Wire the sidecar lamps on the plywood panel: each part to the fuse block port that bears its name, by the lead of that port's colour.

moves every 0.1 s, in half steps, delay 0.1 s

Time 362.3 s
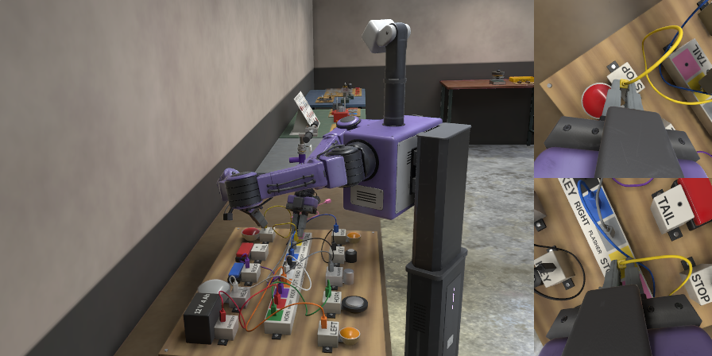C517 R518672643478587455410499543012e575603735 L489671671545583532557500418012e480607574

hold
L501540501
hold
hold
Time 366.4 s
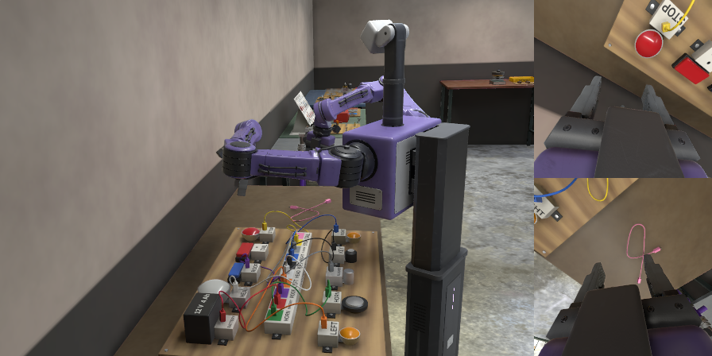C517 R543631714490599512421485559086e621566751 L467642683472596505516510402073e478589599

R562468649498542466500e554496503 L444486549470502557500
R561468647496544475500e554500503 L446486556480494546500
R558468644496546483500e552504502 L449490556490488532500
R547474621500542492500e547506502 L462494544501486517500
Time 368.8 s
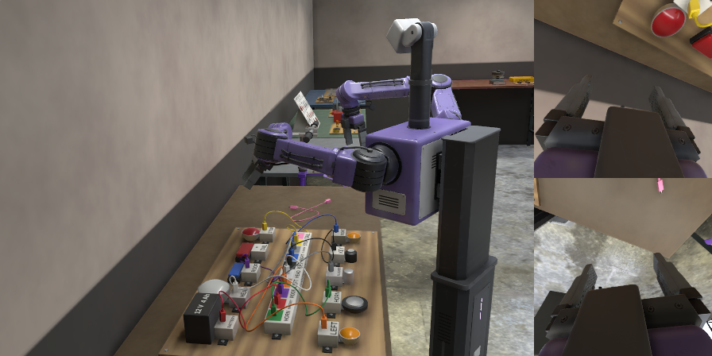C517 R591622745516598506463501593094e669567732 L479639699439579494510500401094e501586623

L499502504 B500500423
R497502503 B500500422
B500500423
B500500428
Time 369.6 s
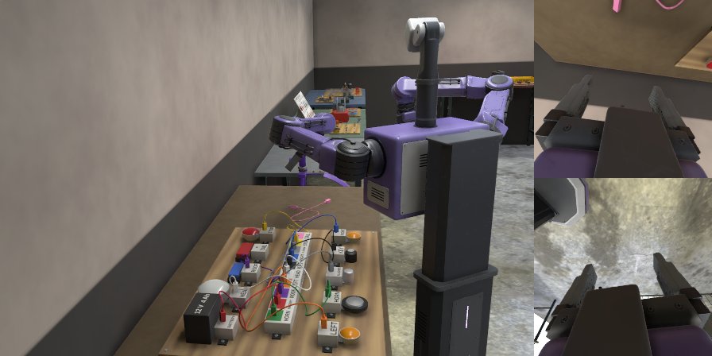C517 R643622746517599499501501600094e709567706 L521639746441579517472500404094e512586666

R496498499 L496500496
R496498499 L496500496
hold
R497500500
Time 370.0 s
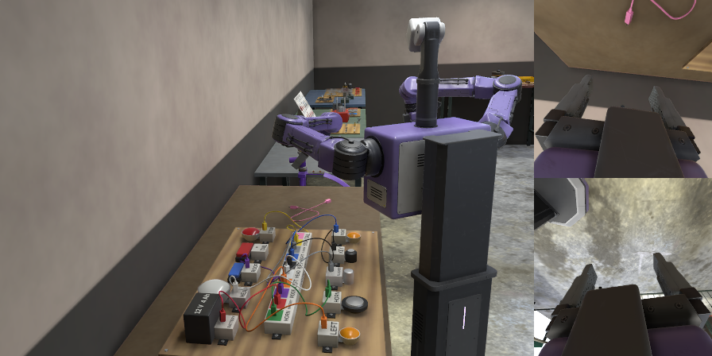C517 R646622745517599499504501600094e710567705 L524639748441579519470500405094e513586667

hold
hold
hold
hold
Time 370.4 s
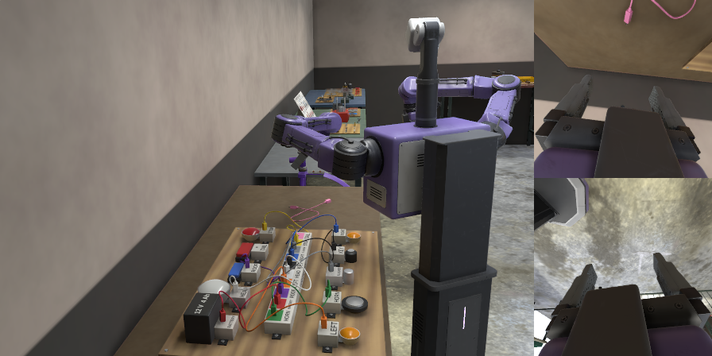C517 R646622746517599499504501600094e709567705 L524639748441579519470500405094e513586667

L497512500500500500460
L496528502500500503460
L493564505504502514460
L488596508508504527477e514548518
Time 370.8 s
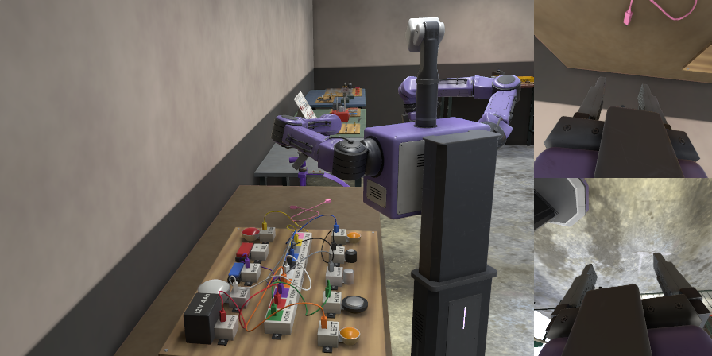C517 R646622746517599499504501600094e709567705 L523643749440577519470500405052e513588668

L484626512513506539500e524570524
Re500500500 L482636514515506543500e535580529
L486644512513506536500e545582528
L491638510510506525500e548582525
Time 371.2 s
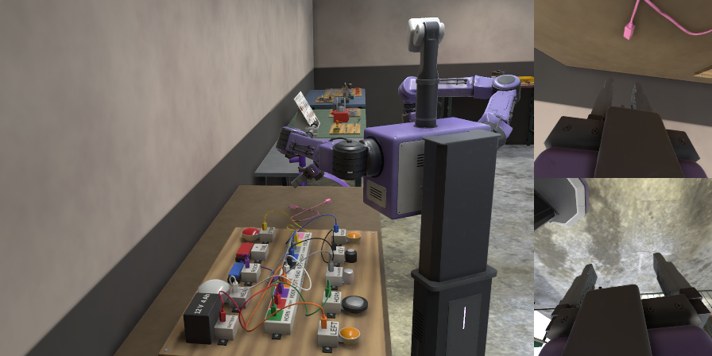C517 R646622746517599499504501600094e709567705 L520667751424559526467499406032e519601673

L495616506e537566512
L497584503e526548504
L500548500e516528503
L501528499
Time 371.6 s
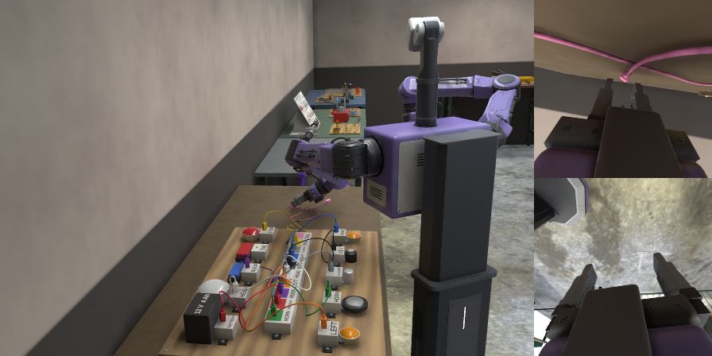C517 R646622746517599499504501600094e709567705 L520684752421555529465499406032e525611675

hold
L500504500
hold
L499500499
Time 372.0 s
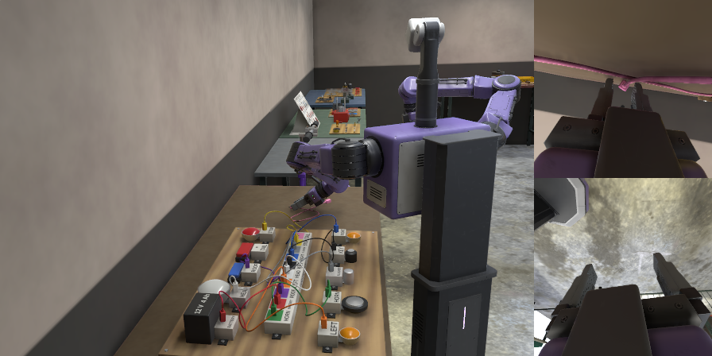C517 R646622746517599499504501600094e709567705 L520685752421555529465500406032e525612675

hold
L500498500500500500468
hold
hold
hold
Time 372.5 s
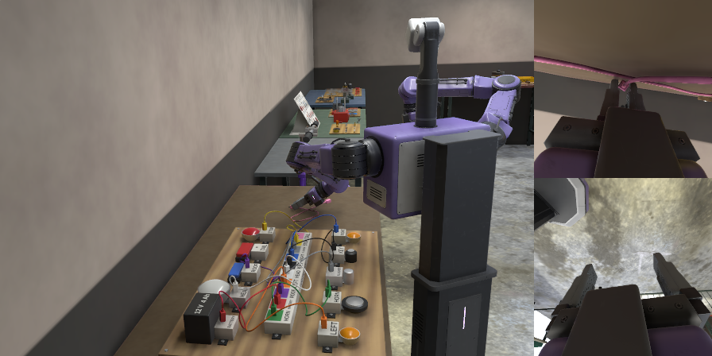C517 R646622746517599499504501600094e709567705 L520685752421555529465500406016e525612675

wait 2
L500486500501500499500
L501468501503502497500
L507430501510508492500e457452482
L518402498516512485500e439432472
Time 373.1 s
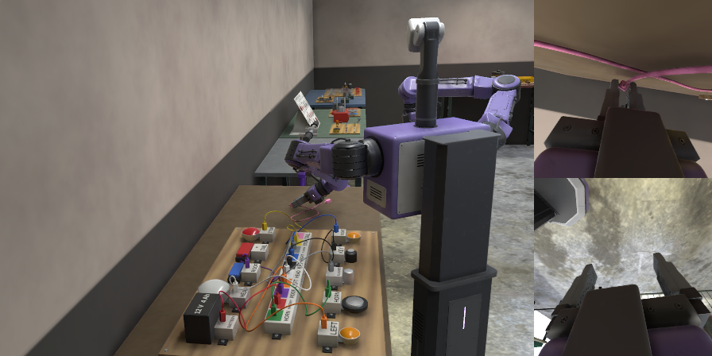C517 R646622746517599499504501600094e709567705 L520680752423556531463502407016e522608674

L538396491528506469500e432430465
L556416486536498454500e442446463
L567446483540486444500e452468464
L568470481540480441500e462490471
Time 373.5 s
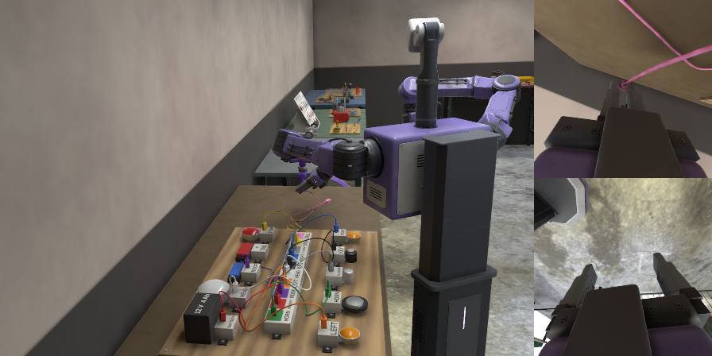C517 R646622746517599499504501600094e709567705 L529664750438564544467529410016e511598668

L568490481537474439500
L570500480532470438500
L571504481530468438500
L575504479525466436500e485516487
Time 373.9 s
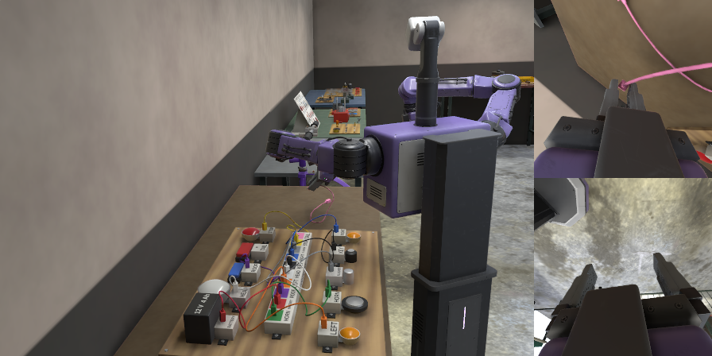C517 R646622746517599499504501600094e709567705 L541663746456575550499555417018e507598664

R501502501 L578506479522466437500e487520488
R504508504e500508500 L581504479520464437500e490524491
R510522512500500497500e502510504 L585502480518464438500e496520496
R520536523501500493500e499512510 L588500480515462438500e500520497
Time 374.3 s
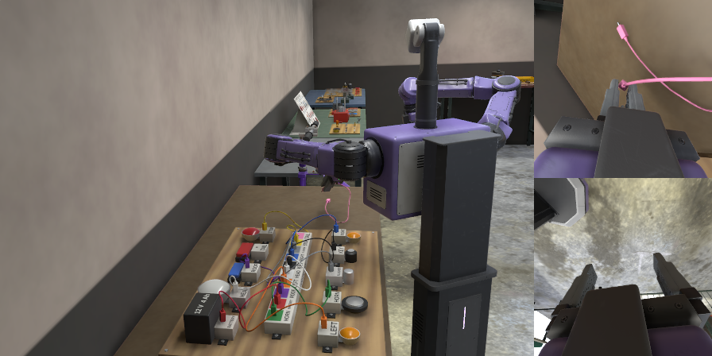C517 R646623746518598499504501600094e710568705 L556664742475581553539558429016e505601662

R534560537501498482500e488518519 L594500480511462437500e504522501
R546576547500496470500e474520528 L597498480508462437500e507524504
R555590555501492457500 L600494480505462437500e512524508
R558594561501492452500 L602494480503460438500e515524511
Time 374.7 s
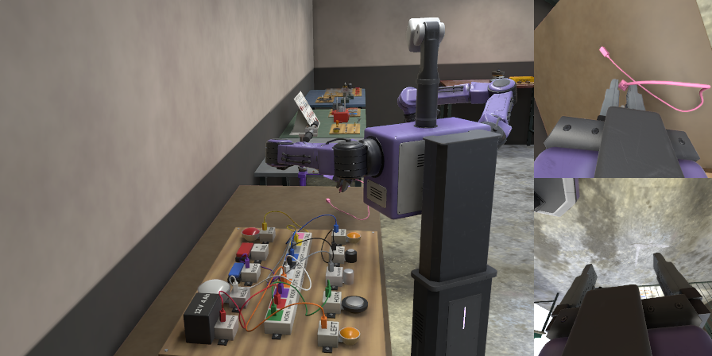C517 R654635754533594499502500600094e706571710 L573663739494584554574540446016e507605663

R558592561502492450500 L608490479501460439500e525528517
R555586558502492456500 L617484479499464442500e529526521
R548574549503494467500 L629480477499474450500e543520531
R537562539502496477500 L632476477500484462500e557516538
